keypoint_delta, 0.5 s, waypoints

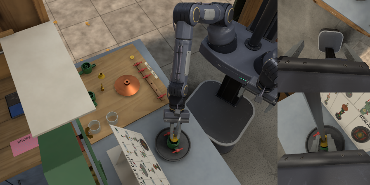R 167 1192 501, -2 75 -66, -100 -1 3, 18. L 475 1004 572, 0 100 0, -78 0 62, 110. Base. Camera 1306, 0 85 52, 100 0 0

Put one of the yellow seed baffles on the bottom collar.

R500533501514499499486499500 L500500500 B500500500
